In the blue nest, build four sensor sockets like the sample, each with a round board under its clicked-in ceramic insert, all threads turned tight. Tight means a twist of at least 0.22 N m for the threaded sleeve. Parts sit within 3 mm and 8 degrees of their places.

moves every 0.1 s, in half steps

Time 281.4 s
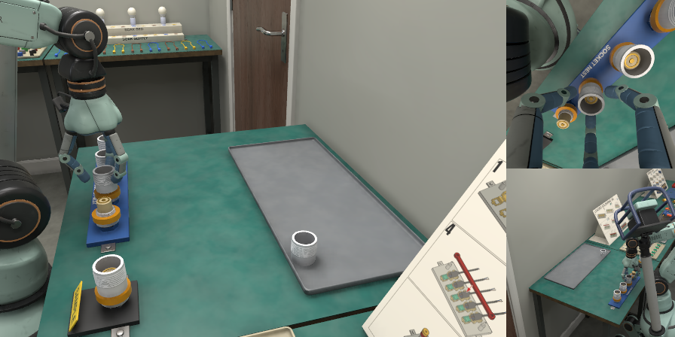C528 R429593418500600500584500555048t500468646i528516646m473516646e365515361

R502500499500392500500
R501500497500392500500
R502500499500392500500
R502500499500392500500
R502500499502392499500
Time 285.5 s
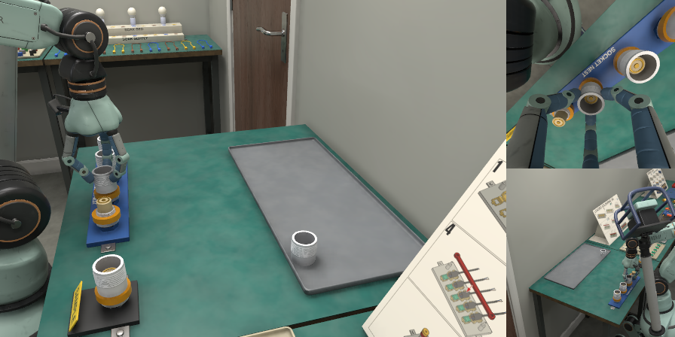C528 R429594418500600500588500547033t500475646i522513646m479512646e365515361

R499502503500610500500
R499502503500610500500
R499502503500610500500
R499502503500610500500
R501502502500608500500
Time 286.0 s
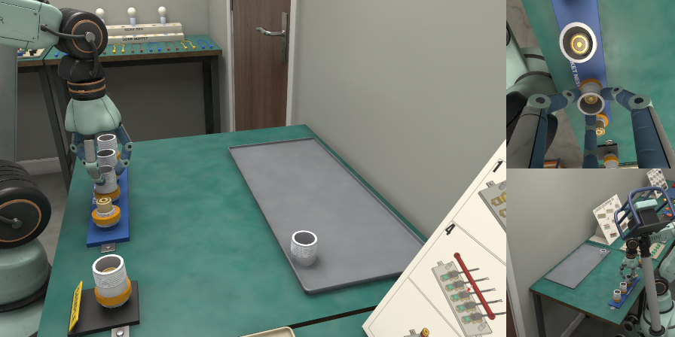C528 R429594418501600500586500448033t500475646i522513646m479512646e366515360

R501502502500610500500
R501504504501612502500
R501504504501610502500i483493493m514490494
R503502501498610501500
R503502501500608500500
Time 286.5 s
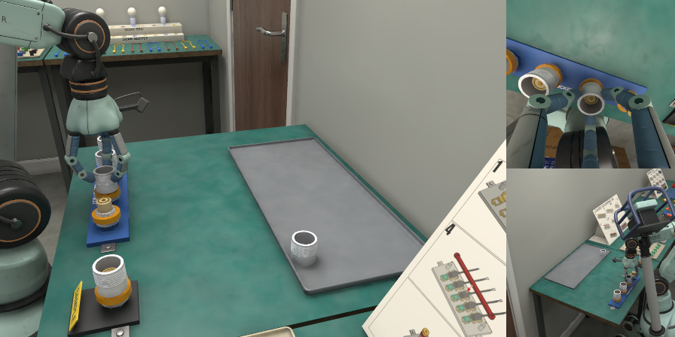C528 R429594418500600500498500400033t500476646i521514646m479511646e367514362

R503502501500594500500
R500502500500574500500
R501502502500542500500i485491493m516492493
R501502502500516500500
hold
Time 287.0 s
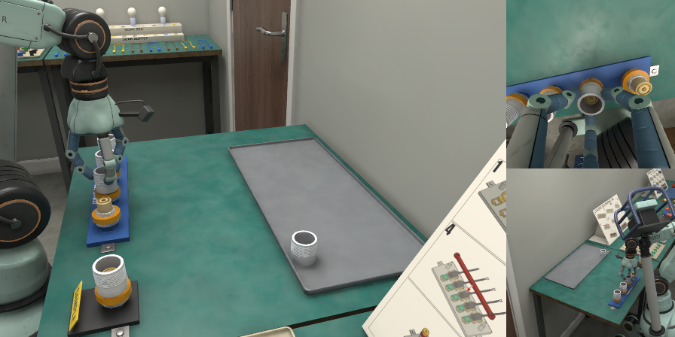C528 R429594419499600500454500411033t500476646i522513646m479512646e366514362

hold
Rt500508497i488493495m512493495
R500500500t500503499i496498499m504498499
R500500500499496498500t500499500i501501500m499501500
R500500500499486498500t500497500i502502500m497502500
R500500500500460500500t500495500i504502500m496502500
R500500500503434501500t500493500i505502500m494503500
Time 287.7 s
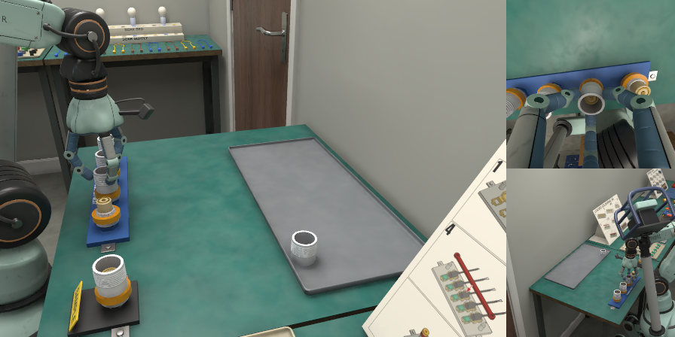C528 R429594419500600499467499405040t500472646i524515646m476514647e367515361

R500500500502412499500t500496500
R498500501500398500500t500498500i502500500m497502500
R498500501500392500500
R500500500500392500500
R499500498500392500500
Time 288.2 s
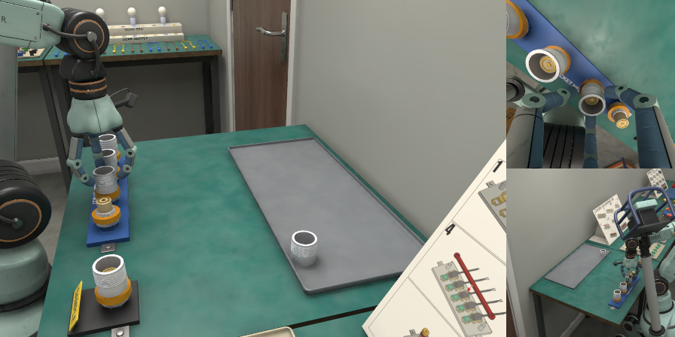C528 R429594419500600500557500418049t500468646i528516647m472516647e367515361

R499500498502392499500
R499500498502392499500
R499500498500392500500
R499500498500392500500
R500498500500392500500
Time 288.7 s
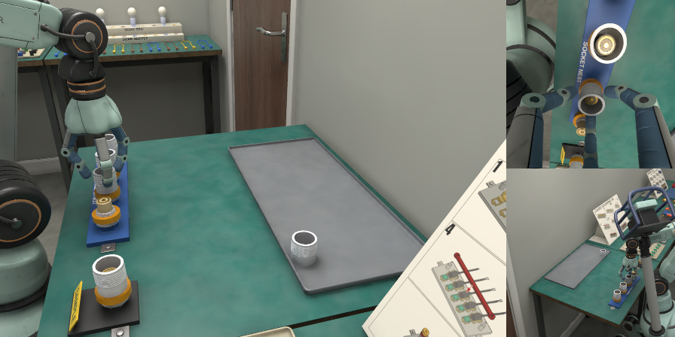C528 R429594418500600500600500507049t500468646i528516647m472516647e366515361

R502498499500392500500
R502500499500390500500
R502500499500392500500
R501500497500394500500
R502500499500392500500
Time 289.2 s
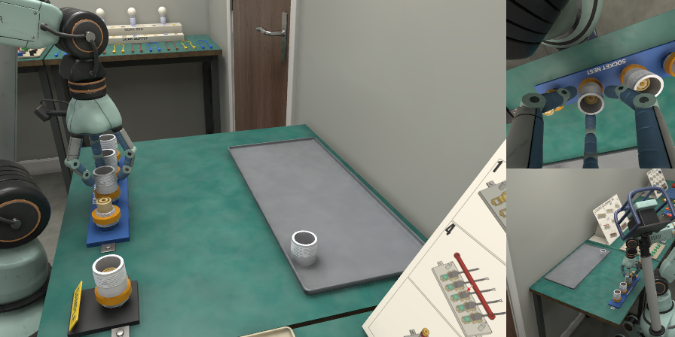C528 R429593418500600500546500589049t500468646i528516647m472516647e365515362

R502500499500392500500
R502500499500394500500
R500500500500392500500
R501500502500392500500
R503500501502394499500
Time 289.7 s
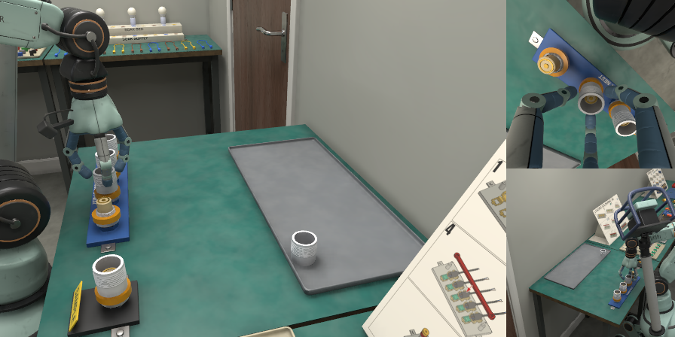C528 R430593418500600500448500585049t500468646i528516647m472516647e365515362

R503500501502392499500
R501500502500394500500
R501500502500408500500
R500500500500428500500
R498500501500458500500
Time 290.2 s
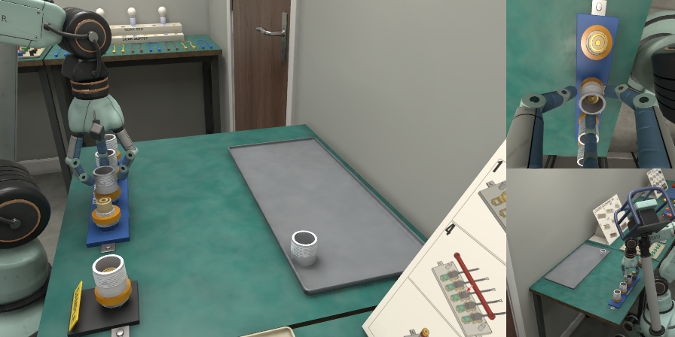C528 R430593418500600500401500512049t500468646i528516647m472516647e366514363

hold
hold
Rt500504500i496498500m505497500
hold
Rt500504500i496498500
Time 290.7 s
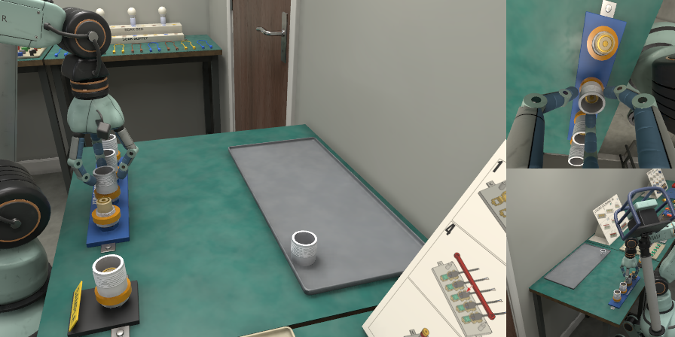C528 R430594418500600500400500506043t500471646i526515647m475515647e366514362

Rt500504500i496498500m505497500
Rt500504500i496498500m505497500
Rt500504501i496497500m505497500
Rt500501500i497498499m503498499
Rt500505498i491495496m509495496
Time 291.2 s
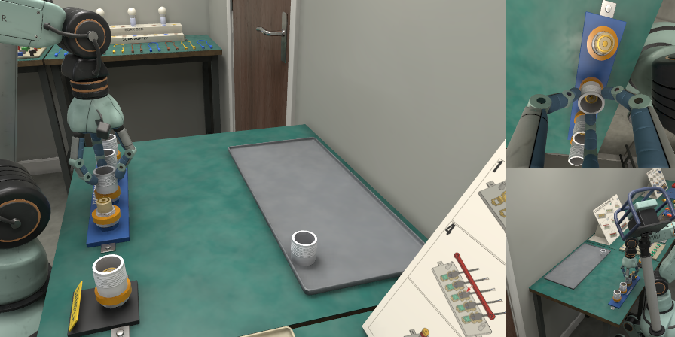C528 R430593418500600500400500506036t500474647i523513647m478513648e366514362

Rt500510495i485492493m514492493
Rt500512495i484492493m515491492
R500500500500504500500i485492493m515492493
R502500499500528500500
R501502497500556500500
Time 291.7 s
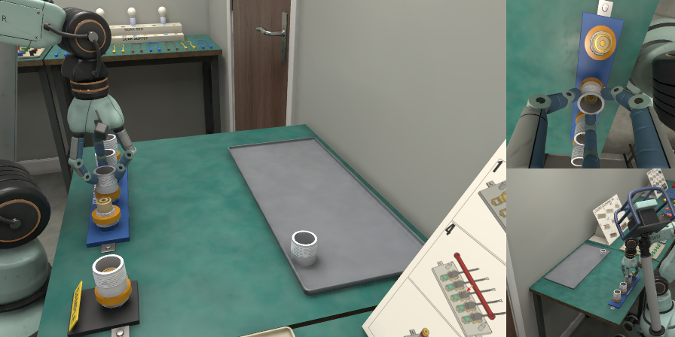C528 R430594418500600500401500515034t500475646i522513646m479512646e366514363

R499502498500580500500
R499502498500596500500
R499504498500600500500
R498504501498604501500
R498504501498604501500
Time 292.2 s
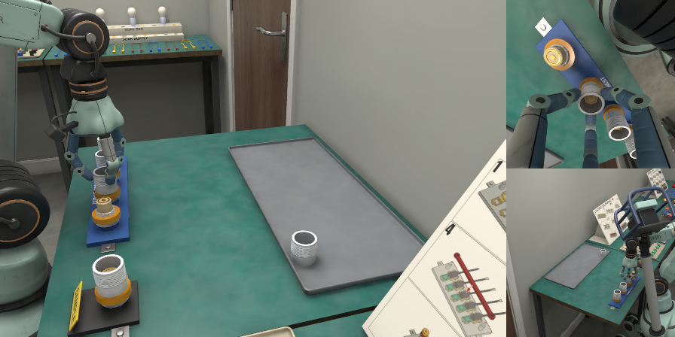C528 R430594418500600500448500585033t500475646i522513646m479512646e365514363

R499504498498604501500
R497504499500602500500
R498504501500604500500
R497504499500604500500
R498504501499602503500
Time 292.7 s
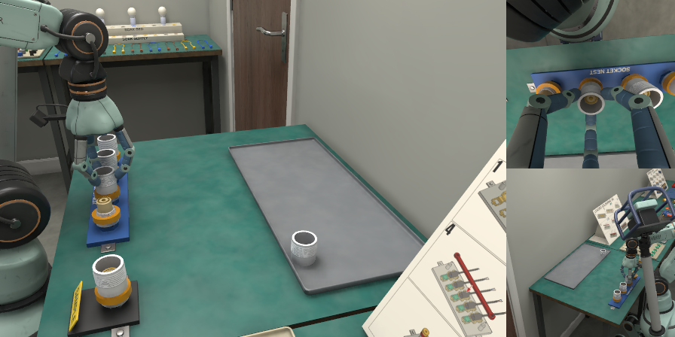C528 R429594418501600500543499590033t500475646i522513646m480512646e365515362

R498502501499604503500
R498504501500604500500
R498504501500604500500
R499502503500604500500
R499504503500604500500
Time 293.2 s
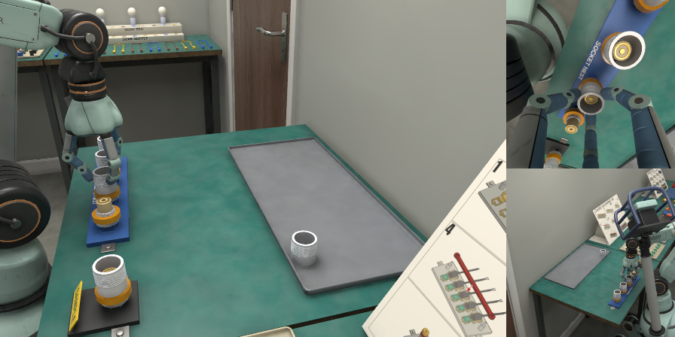C528 R429594418500600500599500514033t500475646i522513646m479512646e366515361

R499504503500604500500
R499504503500604500500
R499504503501602502500m513491494
R501504504501600502500
R501504504498596501500
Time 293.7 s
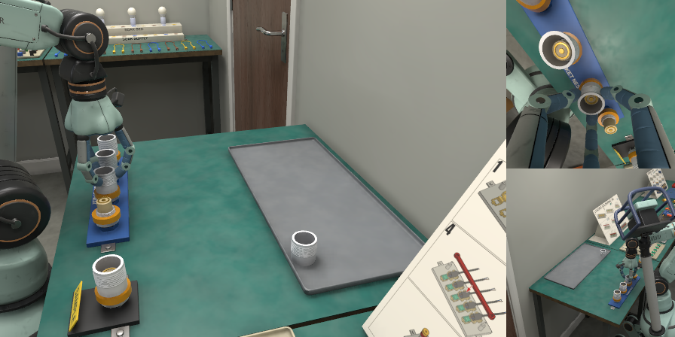C528 R429594418500600500567500426034t500476646i523510646m481515646e366515361

R501502502500584500500i484496494m511486493
R501502502500572500500i482499494m509483493
R501502502500560500500i481502494m508481493
R501502502500546500500i481506495m508479493
R498502501500526500500i482508496m507477493
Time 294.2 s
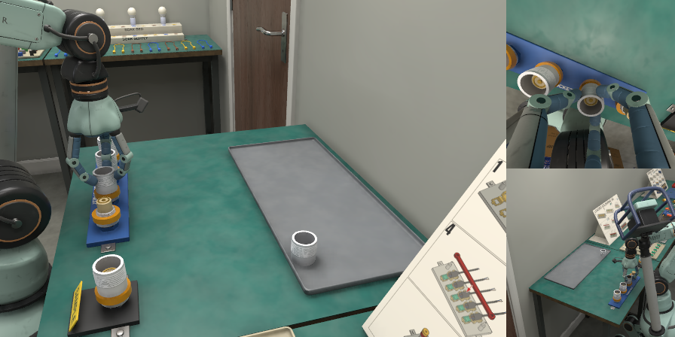C528 R429594419500600500511500401033t500477646i523504645m482519646e367514362

Ri481509496m507476493
hold
hold
Rt500505498i491503498m505489497
R498500501t500499500i500500499m501500500
Rt500498500i502501500m498501500
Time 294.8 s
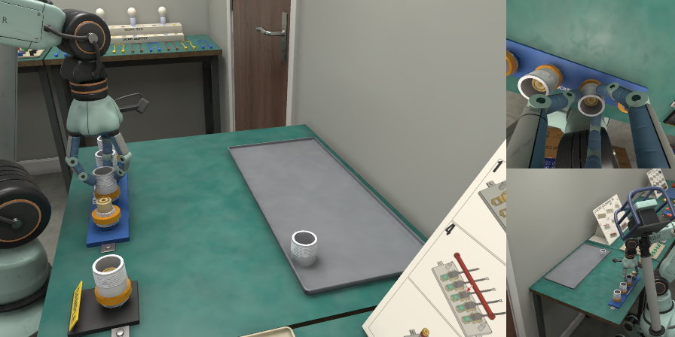C528 R429594419500600500508500400035t500476646i525504645m482521646e367514361

R500496500t500496500i503503500m496501500
R500488500t500491500i507508501m490501500
R502478499500496500500i506511501m490499500
R511466496500482500500t500494501i504509501m492498500
R526458490500468500500t500497501i501506501m496497500
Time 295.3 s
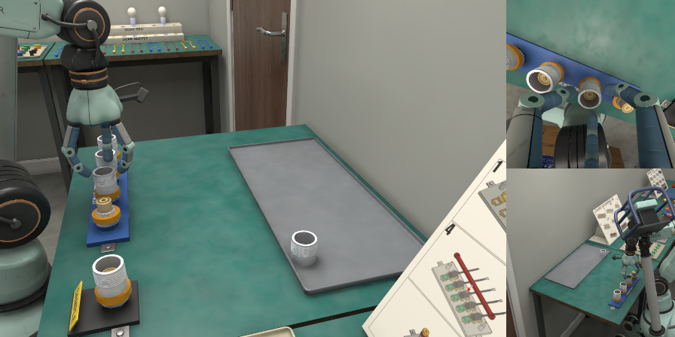C528 R431588418500600500516500401053t500466646i531514646m471520647e366515362

R552466478500454500500i499503500
R575480467500442500500i499502500
R588492460499438498500m500499500
R593496457501436497500
R593500457501434497500
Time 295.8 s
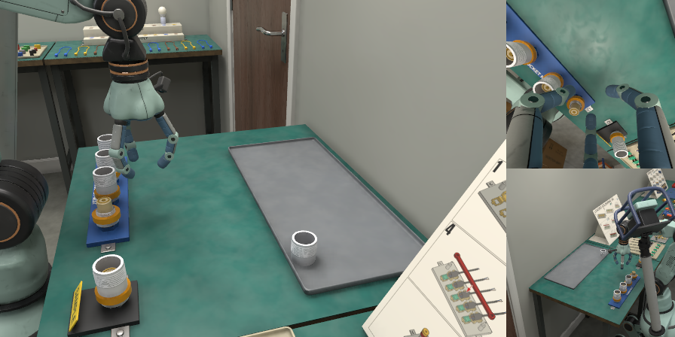C528 R452584408500600501566501425053t500465647i530517646m470518647e366508393

R595504458499432498500
R593506458499432498500
R593508458499434498500
R593510458499434498500
R593510458499432498500
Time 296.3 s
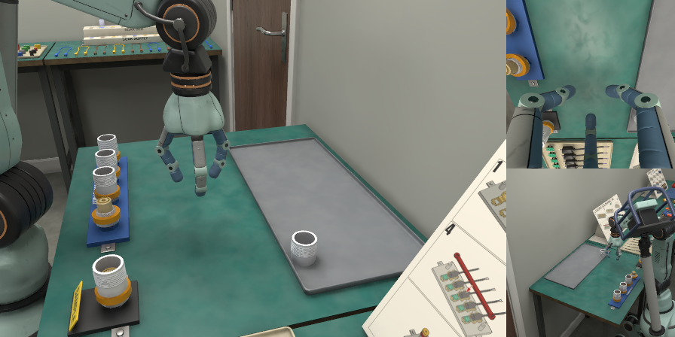C528 R478586397499600501598501478053t500465647i530517646m470518647e392504404

R593512458499432498500
R592514461499434498500
R592514461499434496500
R592516461499434496500
R587518463499434498500
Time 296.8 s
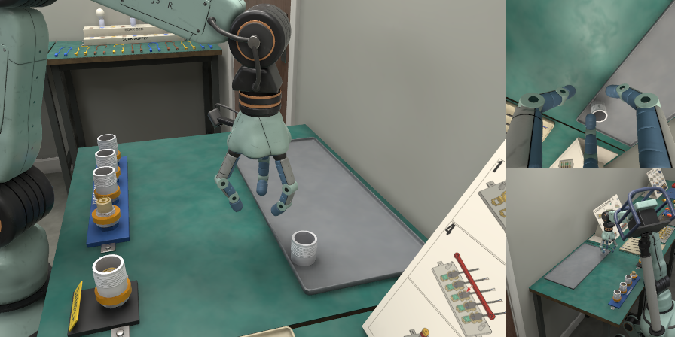C528 R503589385500600500592500539053t500465647i530517646m470518647e418507402

R581520465499434498500
R567520473499434498500
R552518478499434498500
R537516484499432498500
R522516492499436498500
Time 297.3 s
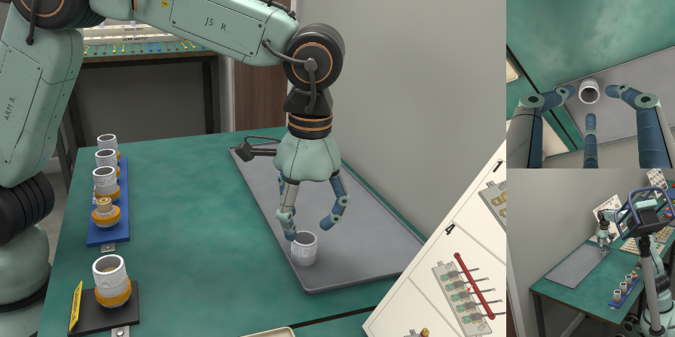C528 R518594379499600500556500583053t500465647i530517646m470518647e435514397

R510512498499446498500
R504510500499458498500
R500506500500476500500
R500502500500490500500
R500500500
